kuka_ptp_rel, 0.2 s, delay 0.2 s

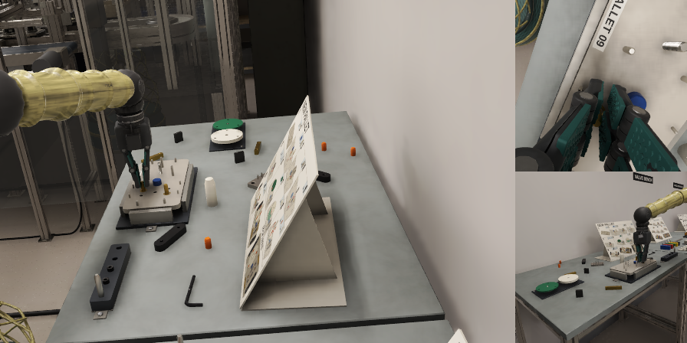R joints 128 66 46 124 -83 -75 -18, 588 -343 73, 0 0 -100, 94 -34 0, 9. Torso joints 614. Base. Camera 227 -1653 672, 42 80 -42, 86 -50 -8

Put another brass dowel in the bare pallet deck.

PTP_REL {A1 0.04, A2 0.04, A3 0.00, A4 0.07, A5 -0.05, A6 -0.02, A7 0.06}
GRIP(23.6)
